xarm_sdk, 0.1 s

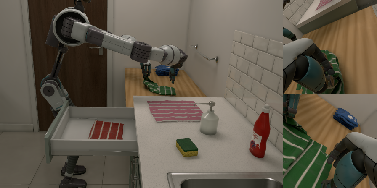R 813 -62 914, 0 2 -100, 18 98 2, 46, tips 22 25 153, 29 91 154, 6 91 154. L 624 96 912, 2 -3 -100, -31 95 -3, 0, tips 22 -51 151, 29 -70 154, 6 -67 153. Base. Camera 95 -2014 1503, 22 92 -33, 98 -22 5
right.set_servo_cartesian([813.5, -62.3, 913.5, 178.7, -0.3, 169.8])
right.set_gripper_position(326)
right.move_thumb(21.6, 24.9, 153.3)
right.move_index(29.5, 91.1, 154.4)
right.move_middle(5.8, 90.8, 154.3)
left.set_servo_cartesian([623.8, 95.6, 912.1, -178.1, 0.4, -161.8])
left.set_gripper_position(0)
left.move_thumb(21.5, -51.2, 151.4)
left.move_index(29.3, -69.8, 153.6)
left.move_middle(5.8, -67.4, 152.6)
base.move(0.0, 0.0, 0.0)

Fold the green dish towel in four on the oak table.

right.set_servo_cartesian([819.9, -38.1, 903.5, 178.7, -0.2, 169.8])
right.move_thumb(21.8, 24.9, 153.3)
right.move_middle(5.8, 90.4, 154.1)
left.set_servo_cartesian([612.3, 99.1, 903.1, -178.1, 0.4, -168.8])
left.move_thumb(22.8, -57.2, 149.5)
left.move_index(29.2, -64.3, 151.6)
left.move_middle(5.8, -67.7, 152.3)
